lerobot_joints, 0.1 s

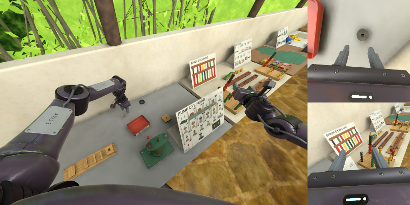R joints 76 87 -96 115 13 -41 -93, 618 -424 357, 96 -24 -17, -24 -97 0, 61. L joints 81 22 -116 38 -64 17 87, 622 290 51, 0 -1 -100, 43 90 -1, 45. Torso joints 821. Base. Camera 136 7 711, 67 7 -74, 10 -99 0
{"right_j1.pos": 76.4, "right_j2.pos": 87.3, "right_j3.pos": -96.3, "right_j4.pos": 115.4, "right_j5.pos": 12.7, "right_j6.pos": -41.4, "right_j7.pos": -93.3, "right_grip.pos": 56, "left_j1.pos": 80.8, "left_j2.pos": 21.8, "left_j3.pos": -115.9, "left_j4.pos": 38.3, "left_j5.pos": -63.9, "left_j6.pos": 17.1, "left_j7.pos": 86.8, "left_grip.pos": 41, "t1.pos": 821.0, "forward.pos": 0.0, "left.pos": 0.0, "turn_left.pos": 0.0}

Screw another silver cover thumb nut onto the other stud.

{"right_j1.pos": 76.4, "right_j2.pos": 87.4, "right_j3.pos": -96.3, "right_j4.pos": 115.4, "right_j5.pos": 12.8, "right_j6.pos": -41.4, "right_j7.pos": -93.4, "right_grip.pos": 56, "left_j1.pos": 80.1, "left_j2.pos": 20.1, "left_j3.pos": -116.1, "left_j4.pos": 34.5, "left_j5.pos": -64.0, "left_j6.pos": 17.7, "left_j7.pos": 87.6, "left_grip.pos": 41, "t1.pos": 821.1, "forward.pos": 0.1, "left.pos": 0.0, "turn_left.pos": 0.0}
